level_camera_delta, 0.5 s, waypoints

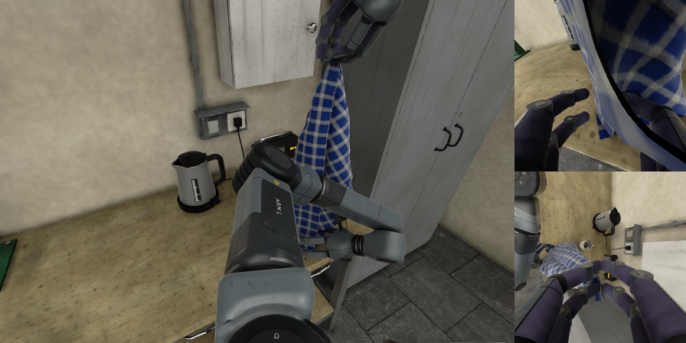R 167 112 629, -37 83 41, -40 -54 74, 0, tips 22 -5 176, 22 7 177, -22 9 177, -22 -10 176. L 154 698 585, -70 49 52, 70 30 65, 36, tips 22 28 176, 22 -28 176, -22 -27 176, -22 27 176. Camera 748, -1 57 82, 100 2 0

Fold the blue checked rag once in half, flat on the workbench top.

R500500500t500534478i500450463m500452465r500547467 L500500500500500500484t500490500i500507500m500509500r500489500
